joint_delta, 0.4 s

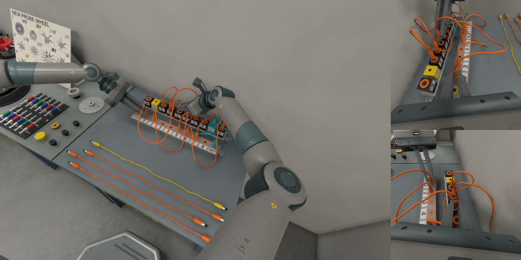R joints 74 23 -82 68 -74 48 -44, 779 13 100, 20 70 -69, 97 -26 1, 13. L joints 71 47 -87 86 -66 44 -54, 694 166 63, 20 -70 -69, -96 -26 -1, 13. Torso joints 720. Base. Camera 263 -250 682, 58 20 -79, 42 -90 8

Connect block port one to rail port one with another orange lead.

R492489498478500504489487 L495492498486500505494487 T498 B500500500
